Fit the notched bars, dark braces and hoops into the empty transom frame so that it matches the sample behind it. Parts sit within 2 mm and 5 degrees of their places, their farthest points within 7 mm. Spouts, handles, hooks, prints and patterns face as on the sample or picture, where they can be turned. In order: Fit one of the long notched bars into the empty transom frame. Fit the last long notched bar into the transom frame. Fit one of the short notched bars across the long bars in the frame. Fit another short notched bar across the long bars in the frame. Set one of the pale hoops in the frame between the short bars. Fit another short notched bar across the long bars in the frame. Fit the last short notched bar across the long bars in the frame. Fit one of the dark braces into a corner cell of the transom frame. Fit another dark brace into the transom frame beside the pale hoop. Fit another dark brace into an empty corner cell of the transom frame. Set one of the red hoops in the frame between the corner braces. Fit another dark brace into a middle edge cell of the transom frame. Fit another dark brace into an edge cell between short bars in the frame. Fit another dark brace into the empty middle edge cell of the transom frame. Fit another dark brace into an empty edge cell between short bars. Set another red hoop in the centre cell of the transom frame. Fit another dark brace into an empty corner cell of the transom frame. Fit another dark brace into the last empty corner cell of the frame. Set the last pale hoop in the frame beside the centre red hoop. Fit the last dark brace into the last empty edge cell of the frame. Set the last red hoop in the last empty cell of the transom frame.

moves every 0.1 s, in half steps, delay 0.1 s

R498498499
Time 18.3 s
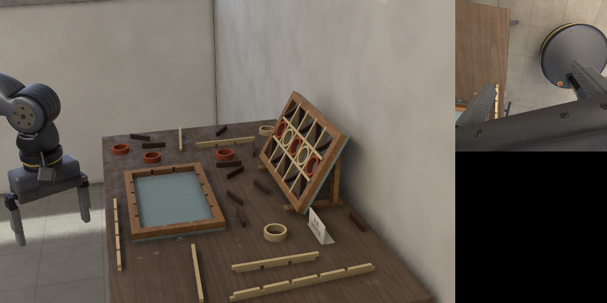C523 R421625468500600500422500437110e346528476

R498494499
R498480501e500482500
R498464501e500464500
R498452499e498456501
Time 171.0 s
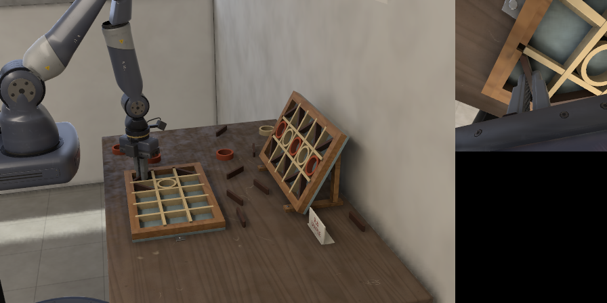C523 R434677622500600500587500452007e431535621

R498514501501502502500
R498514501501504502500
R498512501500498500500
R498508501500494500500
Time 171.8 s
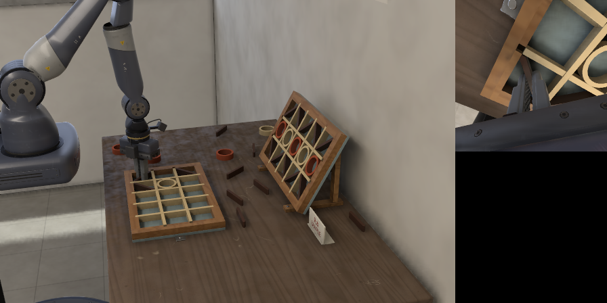C523 R434678622500600500587500451007e431535621

hold
hold
hold
hold
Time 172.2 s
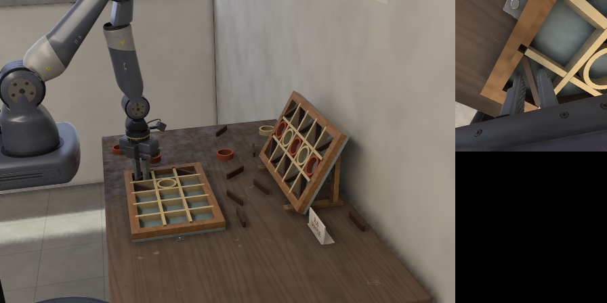C523 R434678623500600500588500453020e431535621

hold
R499484498500500500494
R499466502
R500454523500504500500
R503452547500508500500
R505462577502516499500
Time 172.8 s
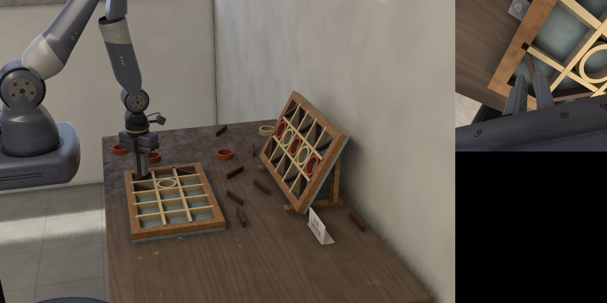C523 R434672625500600500588500452014e425530621

R506480600502524499500
R504492609501528502500
R504498609501528502500
R504506595502524499500
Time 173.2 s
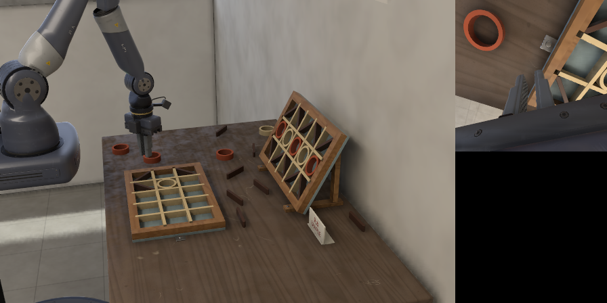C523 R435666645500600500579500439014e416527632

R503510578502518499500
R503512555502512499500
R501512533500508500500
R500506515
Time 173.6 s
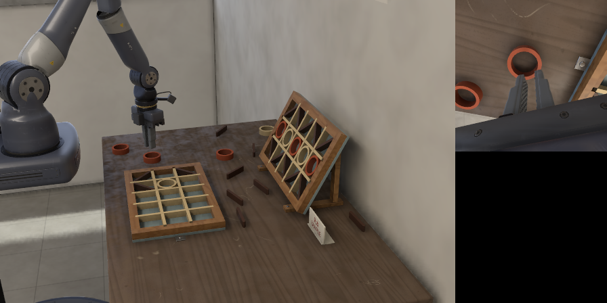C523 R435668662500600500570500428014e414531642

hold
R499498498502500499500
hold
R499502498
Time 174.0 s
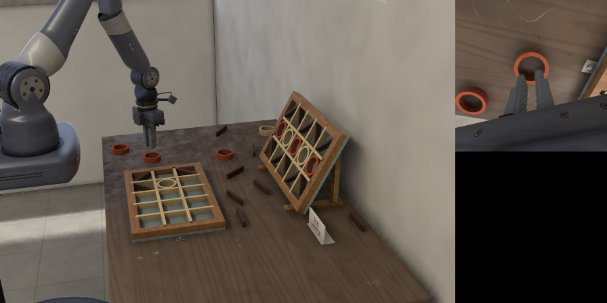C523 R435669664500600500568500427014e414532643

R501518498
R502536499
R500540500
R499534498
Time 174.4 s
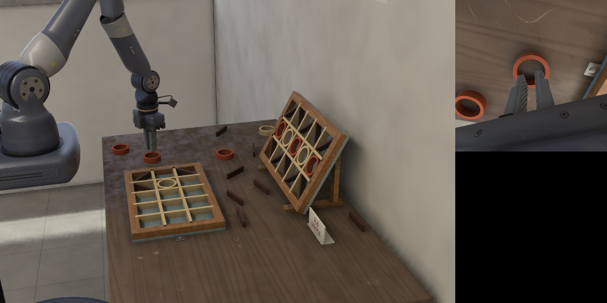C523 R436673665500600500568500427014e416535645

R499524498
R499516498
hold
hold
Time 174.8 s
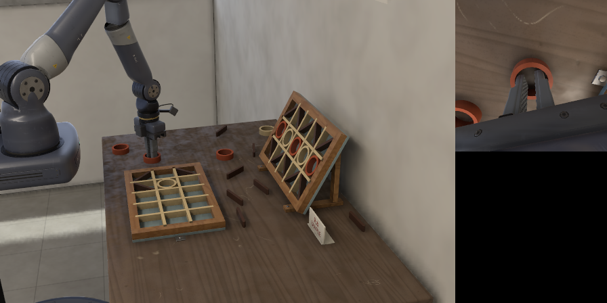C523 R436679665500600500568500427014e419540648

hold
hold
R499500498500500500512
hold
hold
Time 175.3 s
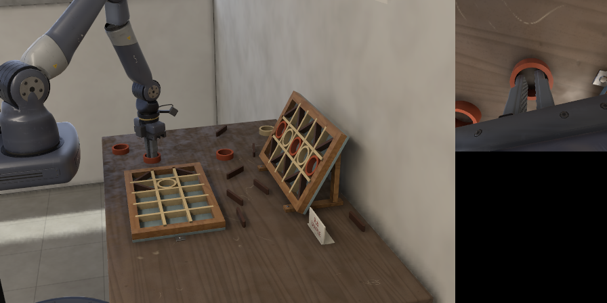C523 R436679665500600500568500427016e419540648

hold
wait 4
R499482498
R500466494
R507458475
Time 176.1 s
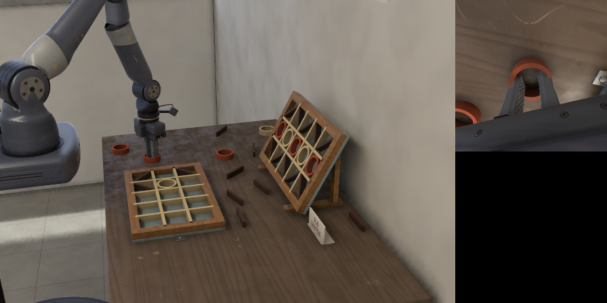C523 R436678665500600500568500427022e419539648

R517458449
R526466424
R532478406
R534490399
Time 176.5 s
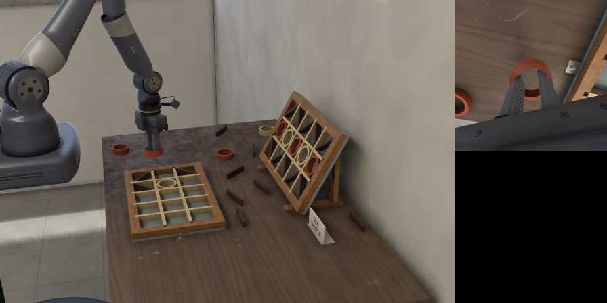C523 R440670655500600500568500427022e418532638

R535496397
R531502410
R524506425
R516510448
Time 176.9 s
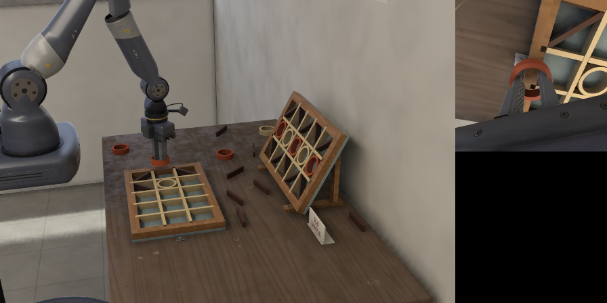C523 R447669634500600501568501427022e425530623

R512510468
R506506484
hold
R498498501500500500500
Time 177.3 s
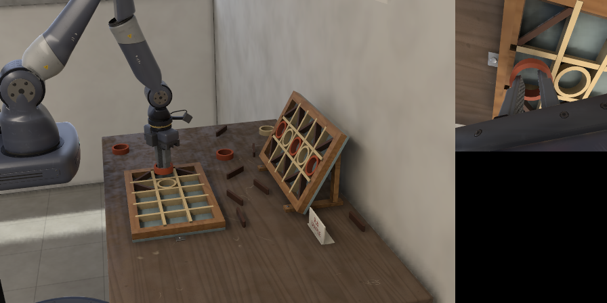C523 R450671626500600500568500427022e428531618

R498498501
hold
R499500498
R500506500
R500512500
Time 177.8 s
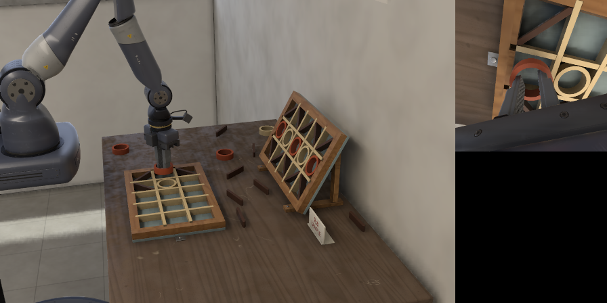C523 R450671626500600500568500427022e428531618

R500512500
R499510498
hold
hold
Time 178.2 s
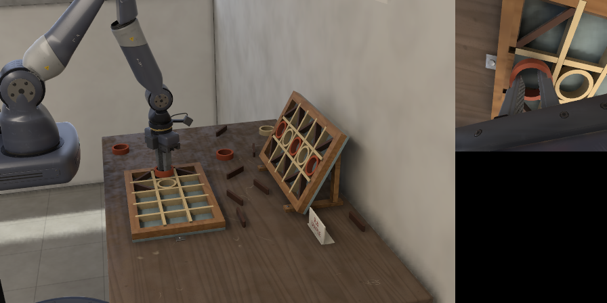C523 R450673626500600500568500427022e430533619

hold
R498500501500538500500
R498504501500578500500
R499504498500592500500
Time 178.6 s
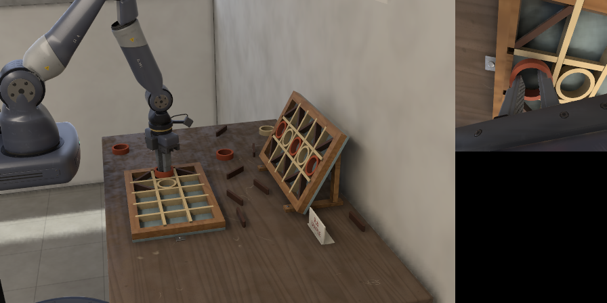C523 R450674626500600500560500420022e430534619

R499504498500592500500
R499504498500592500500
R499504498500592500500
R499504498500594500500
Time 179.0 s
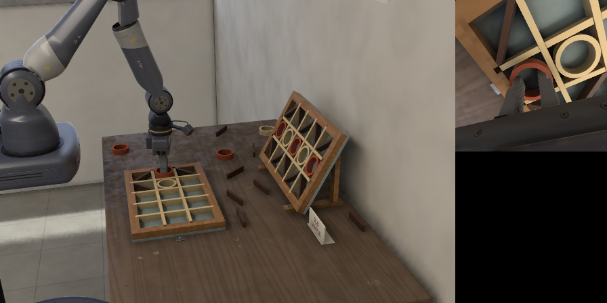C523 R450675626500600500495500400022e431535619

R499504498500592500500
R498506499502592499500
R498506499502594499500
R499504498500594500500
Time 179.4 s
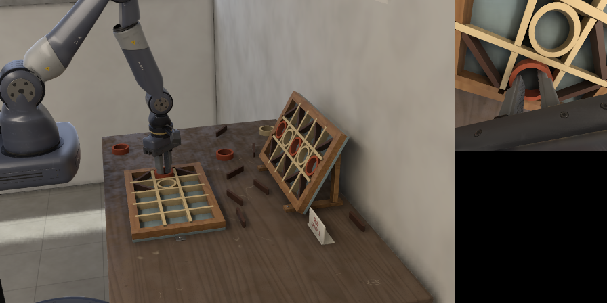C523 R450676626500600501432500427022e432535619

R499504498500594500500
R498504499500592500500
R498504499500592500500
R498504499500592500500
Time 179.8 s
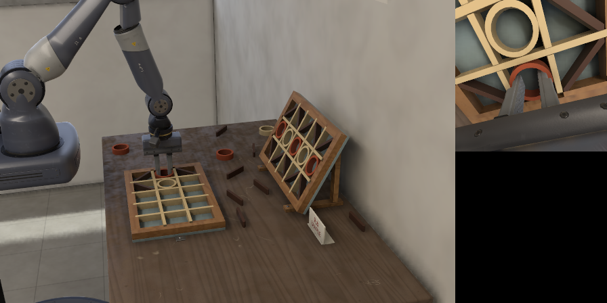C523 R450677626500600501401500488022e432536619

R498504499500588500500
R498506499500554500500
R498508499
hold
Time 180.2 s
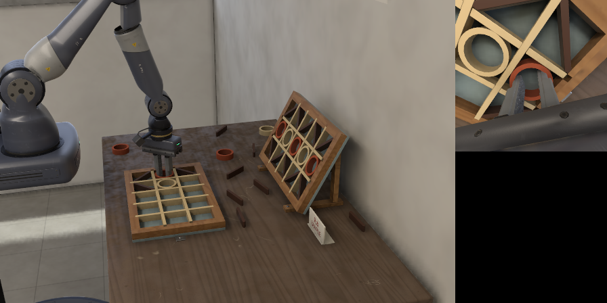C523 R450677626501600501410500544022e433537620

hold
R498504499500500500492
R498500499
hold
hold
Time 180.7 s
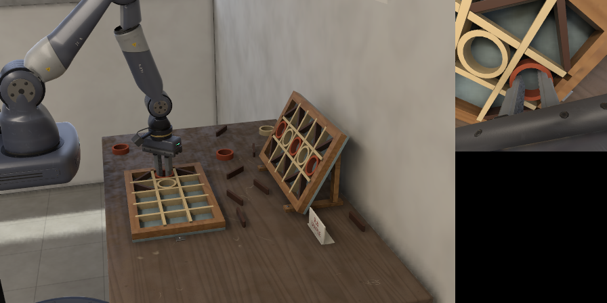C523 R450677626501600501411500546022e433537620

hold
hold
hold
R500482500500500500503
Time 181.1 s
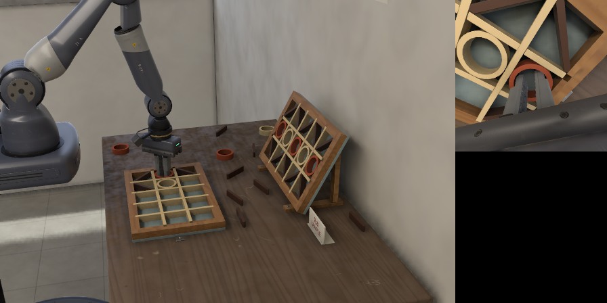C523 R450678626501600500411500546014e433537620

R503464503
R514456527
R526458555
R538472583502500499500
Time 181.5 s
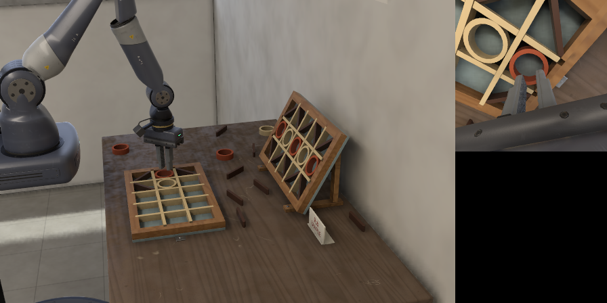C523 R452670630501600500411500546017e428532620

R548482603506500498500
R551492608505500496500
R554494611505500496500
R553496612506500498500
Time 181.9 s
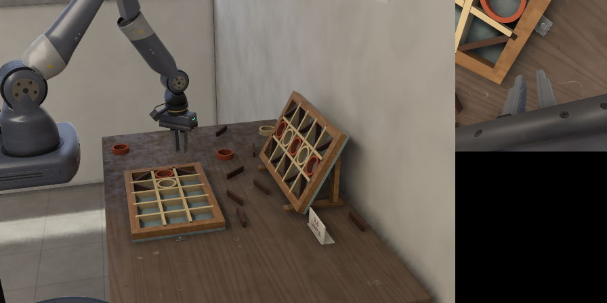C523 R462667653502600503411501546017e426534630

R552496610505500496500
R552498610507500496500
R552498610507500496500
R552498610507500496500
